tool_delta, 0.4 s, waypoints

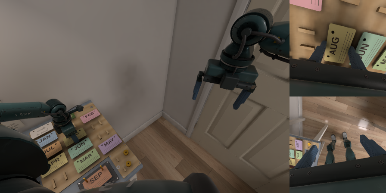R 219 294 299, 0 100 0, 94 0 -35, 110. L -357 608 361, 0 100 0, 65 0 -76, 57. Base. Head 20 43. Camera 629, 0 68 73, 100 0 0

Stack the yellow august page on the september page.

R500500500 L500541469501499499490 B500500500 E499500
